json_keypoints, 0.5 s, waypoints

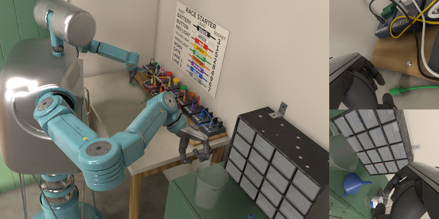R 477 -370 296, 4 -50 -87, 100 9 0, 12, tips 17 28 107, 17 66 108, 7 43 74. L 399 605 28, -15 6 -99, -25 -97 -2, 10, tips 17 -28 106, 18 -64 107, 6 -44 74. Base. Camera 174 -1029 994, 22 79 -58, 98 -20 9
{"right": {"points": [472.1, -310.1, 400.0, 461.4, -371.5, 296.2, 493.3, -368.5, 296.1], "thumb": [17.2, 27.8, 106.6], "index": [17.3, 66.5, 107.8], "middle": [6.6, 43.1, 73.7]}, "left": {"points": [416.9, 597.1, 146.2, 394.7, 590.0, 27.5, 402.4, 619.5, 28.2], "thumb": [17.4, -28.3, 105.7], "index": [17.8, -63.7, 107.0], "middle": [6.4, -43.9, 73.8]}, "base": [0.0, 0.0, 0.000]}

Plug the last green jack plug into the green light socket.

{"right": {"points": [472.1, -310.0, 400.0, 461.4, -371.4, 296.2, 493.3, -368.5, 296.1], "thumb": [17.1, 27.7, 106.6], "index": [17.1, 67.1, 108.1], "middle": [6.6, 43.1, 73.8]}, "left": {"points": [439.7, 580.4, 133.1, 386.5, 598.6, 25.8, 405.4, 625.0, 25.9], "thumb": [17.4, -27.9, 106.2], "index": [17.5, -66.3, 107.7], "middle": [6.4, -43.4, 74.2]}}
